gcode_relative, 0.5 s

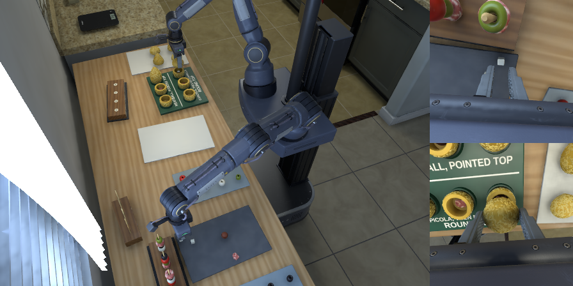R 385 -412 105, 0 0 -100, -1 -100 0, 55. L 648 434 61, 0 0 -100, 8 -100 0, 22. Base. Camera 721 953 1191, -23 -58 -78, -93 37 0

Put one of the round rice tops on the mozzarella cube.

T1 G91 G1 X1.9 Y0.5 Z-26.5 A0.0 B0.0 C0.0 S53.5
T2 G91 G1 X3.7 Y1.3 Z-21.3 A0.0 B0.0 C-1.0 S21.7
